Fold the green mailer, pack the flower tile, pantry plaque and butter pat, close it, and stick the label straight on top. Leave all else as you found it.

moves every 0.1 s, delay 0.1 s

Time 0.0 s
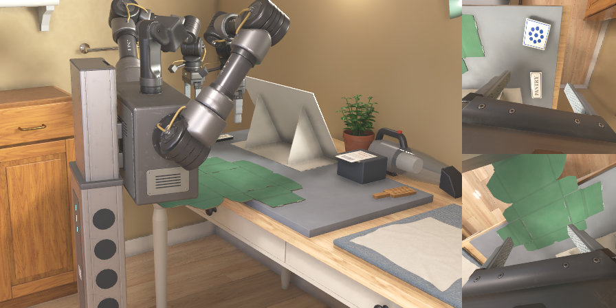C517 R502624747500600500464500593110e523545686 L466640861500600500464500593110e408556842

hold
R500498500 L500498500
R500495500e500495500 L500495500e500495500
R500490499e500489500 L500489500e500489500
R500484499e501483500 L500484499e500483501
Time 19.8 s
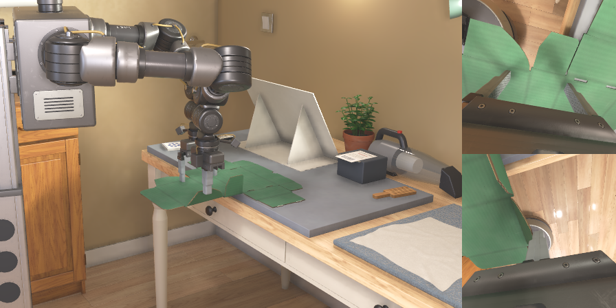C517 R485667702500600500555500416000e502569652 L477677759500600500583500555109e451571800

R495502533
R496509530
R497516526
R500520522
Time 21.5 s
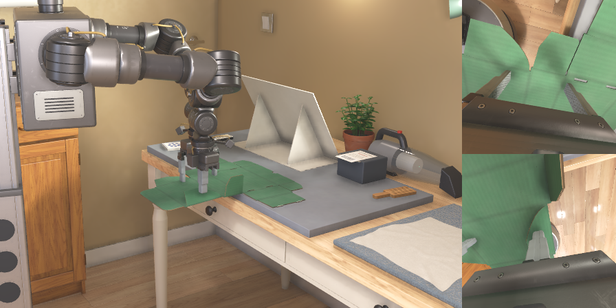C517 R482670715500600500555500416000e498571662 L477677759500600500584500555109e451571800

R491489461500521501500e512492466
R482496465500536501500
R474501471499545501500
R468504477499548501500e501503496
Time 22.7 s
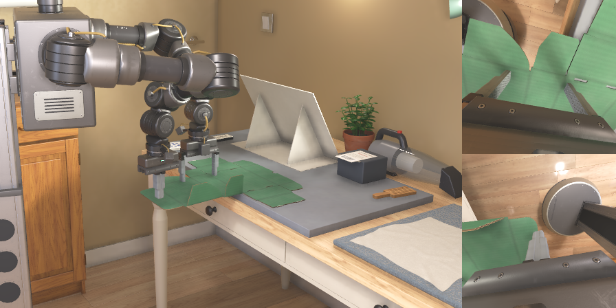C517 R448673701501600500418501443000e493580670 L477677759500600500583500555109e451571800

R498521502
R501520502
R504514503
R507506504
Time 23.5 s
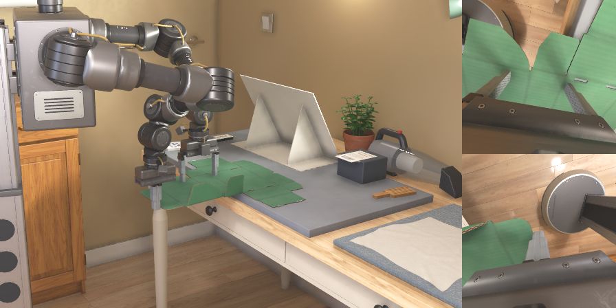C517 R448682702500600500417500445000e492586669 L477677759500600500583500555109e451571800

R504492504
R503490504
R505487505
R507484506
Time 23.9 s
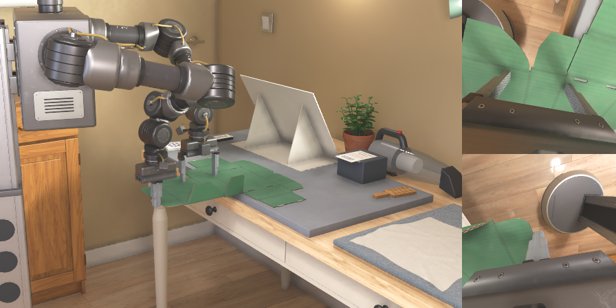C517 R449678702500600500417499445000e493583669 L477677759500600500583500555110e451571800

R510482508
R512481510
R517481514e503478501
R521482517501501499500
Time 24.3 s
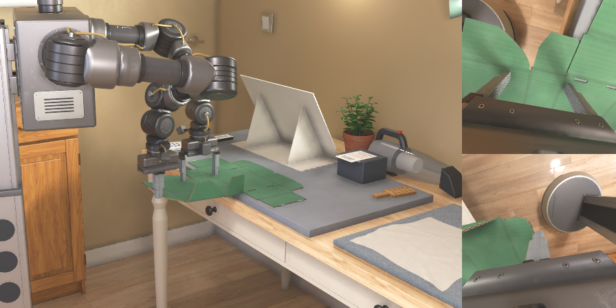C517 R451671703499600499417499445000e494576669 L477677759499600499583501556109e451571800

R526486520
R528491521
R528499520
R525506518
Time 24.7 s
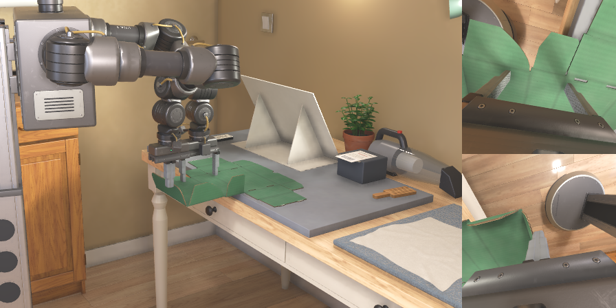C517 R461666710500600499416499445000e496571668 L477677759500600500583500556110e451571800

R520510515
R512509510
R494500498
R477488487
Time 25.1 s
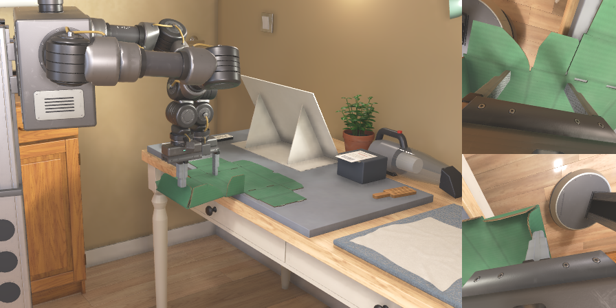C517 R467669714500600499416500446000e495572669 L477678759500600500583500556110e451571800

R478471486500500501500e502477500
R491462492499500501540e502457502
R517471505499500501540e502461498
R536487515499500502540e503477494
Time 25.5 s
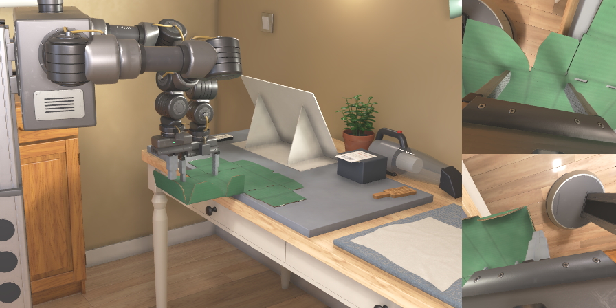C517 R460657709500600499416499445000e496560669 L477678759500600500583500556110e451571800

R532498513499500502540e502493495
R516500506500500501540
R502502501500499500540
R501499501500500500540
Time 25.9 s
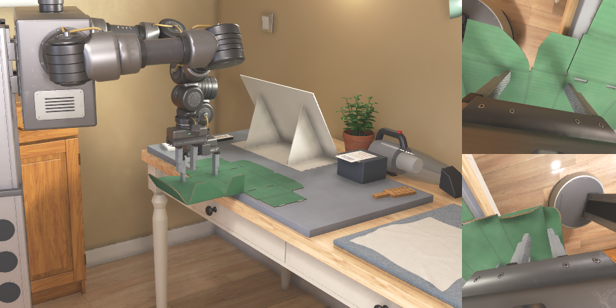C517 R470656713498600499416497446049e497558667 L477678759500600500583500555110e451571800

R501501501500500500540
R501501501500500500539
hold
hold
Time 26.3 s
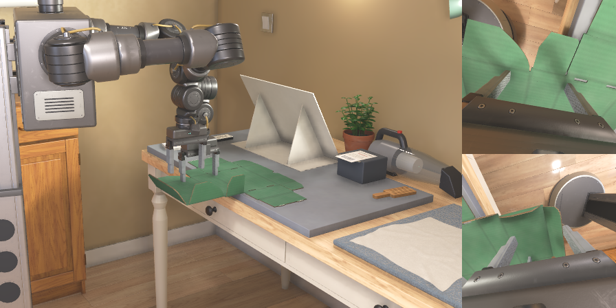C517 R470656713498600499416498445107e497558667 L477678759500600500583500555110e451571800

hold
R522501510
R543501519500500501500
R556502524
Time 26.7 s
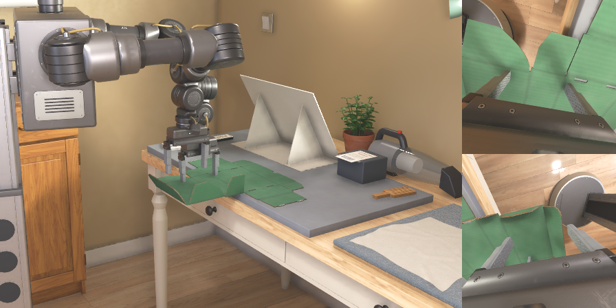C517 R475656716498600498416498445110e497558667 L477678759500600500583500555110e451571800

R553505523499500501500
R546518519499500501500
R537531514e491521518 L497506499497504505500
R524539507e492525514 L495492499497518504500
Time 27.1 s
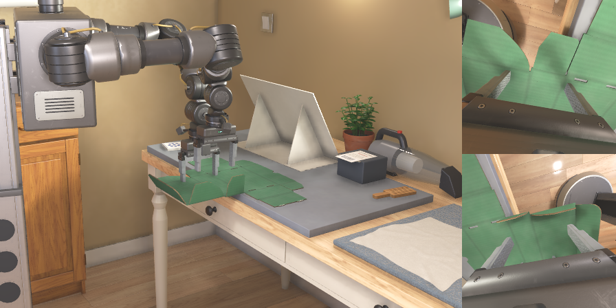C517 R494660724496600497416495445110e494563673 L477678759500600500583500555110e451570800

R512537502500500500500 L492478499497534503460
R503534499 L482473499498544501460
R500526499 L469479499499545499460e492484514
R499521500 L460489499499545499460e490494516
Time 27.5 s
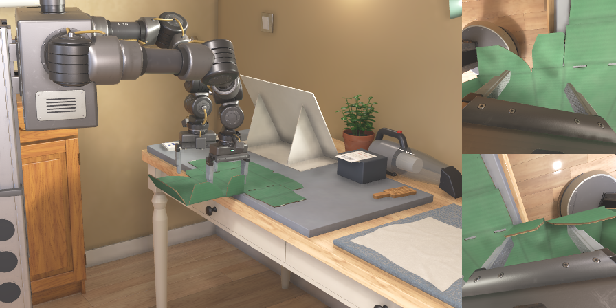C517 R499675725495600497416494445110e491573676 L472670759498600499599502511100e450562804

R500516500 L459494501500545499460e492496513
Re498508502 L459500504500545499460e491501513
R500512500 L463505506500544499460e487512517
R499511500 L467512511500542500460e486517517
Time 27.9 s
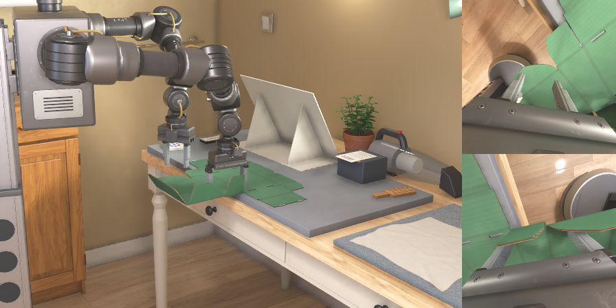C517 R499677725498600499416498446108e491574676 L455668759500600499586500450043e445563810

L472515513500538500464e485519518
L481518511500525500500e485525514
L489519507500512500500
L497521504500503500500
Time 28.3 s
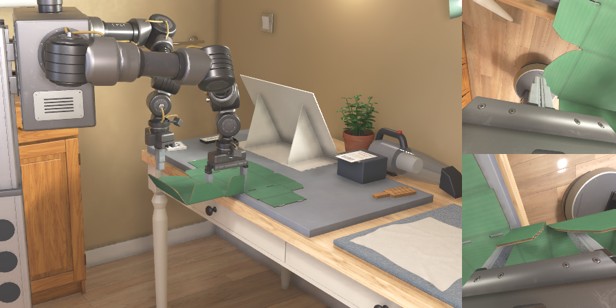C517 R499677725499600499416499446108e491574676 L444673763501600500556499417000e440572816

L500520502
L503513498
L506505496
L505502496
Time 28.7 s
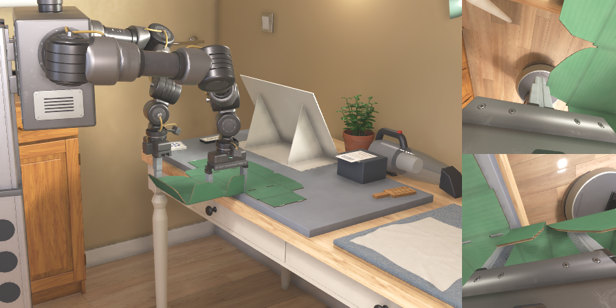C517 R499677725499600499416499446108e491574676 L444680763501600500555499416000e440577815

L504501498
L503497499
R499510500 L503492499
L504488498
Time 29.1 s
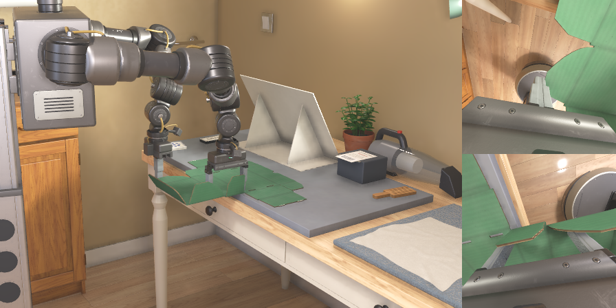C517 R499677725499600499416499446108e491574676 L444679762500600500555500417000e441576814

L505486496
L507484494
L509482490
L512482486
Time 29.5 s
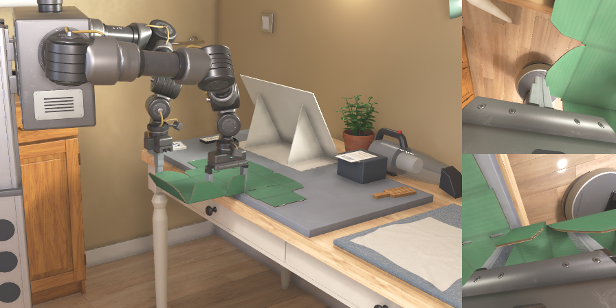C517 R499677725499600499416499446108e491574676 L445673761500600500555500417000e443571812

L516484483
L522488481
L527493480
L528502482
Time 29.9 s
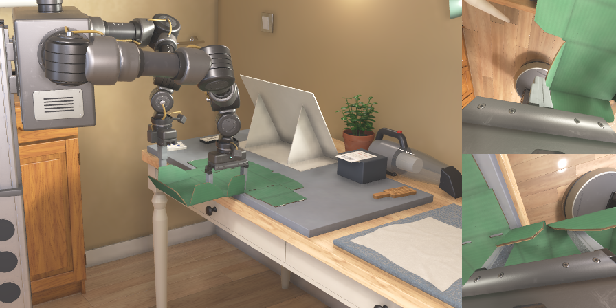C517 R499677725499600499416499446109e491574676 L451666754500600500555500417000e448567806

L526509484e513502479
L523516488e510509482
L521520491
L516522493
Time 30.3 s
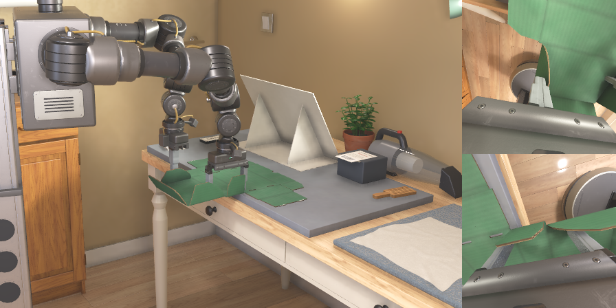C517 R499677725499600499416499446109e491574676 L460670747500600500555500417000e453570798

L511520495
L506517497
L504513499
L502508500
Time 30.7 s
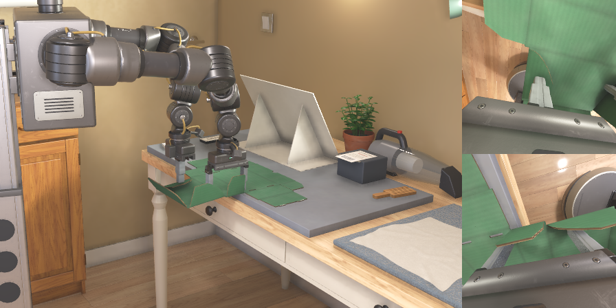C517 R499677725499600499416499446109e491574676 L463677745500600500555500416000e453575796

hold
hold
hold
L499486505
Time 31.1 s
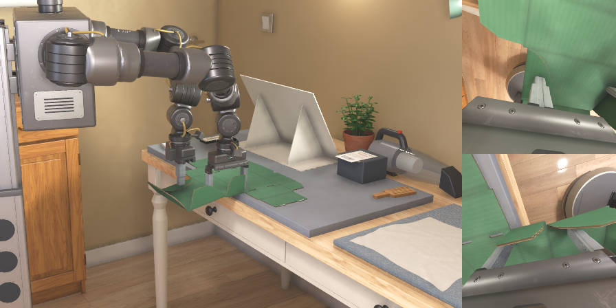C517 R499677725499600499416499446109e491574676 L463678745501600500555500417000e453575796

L494470511
L484468518
L478479524e486479527
L485492537
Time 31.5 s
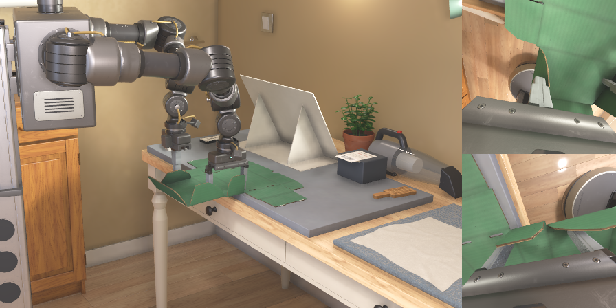C517 R499677725499600499416499446109e491574676 L457667751501600500555499417000e450567803

L497502548
L510510552
L518513549
L522512542
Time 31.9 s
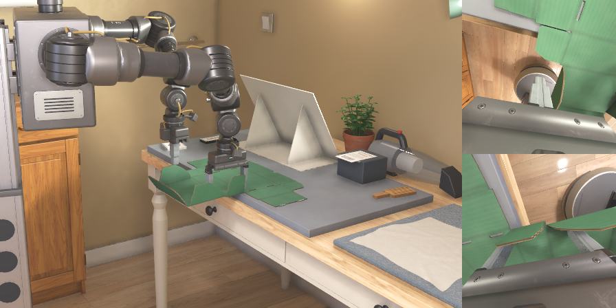C517 R499677725499600499416499446109e491574676 L459669770501600500555499417000e439566817

L520511534
L515513523
L510516516
L505518508e501509498
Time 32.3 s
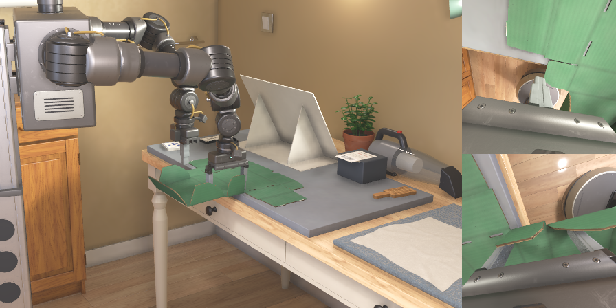C517 R499677725499600499416499446109e491574676 L465674781500600500555499417000e435569821

L503519503e502509497
L504513498
L505506495500499500500
L505501496
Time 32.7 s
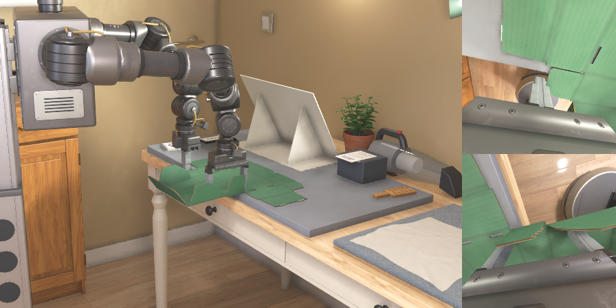C517 R499677725499600499416499446109e491574676 L466679780500600500555499417000e437572819

L504500498
L504497498
L504493498
L505488497
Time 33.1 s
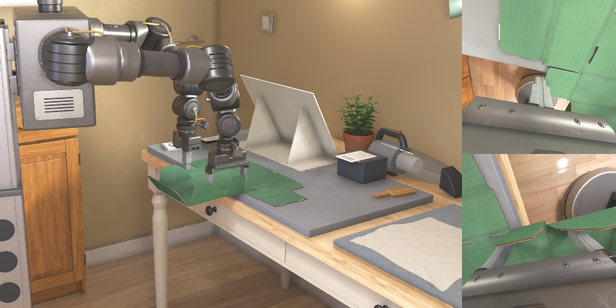C517 R499677725499600499416499446109e491574676 L466678780500600500556500417000e437571818

L506484495
L507482492
L509481489
L512483485
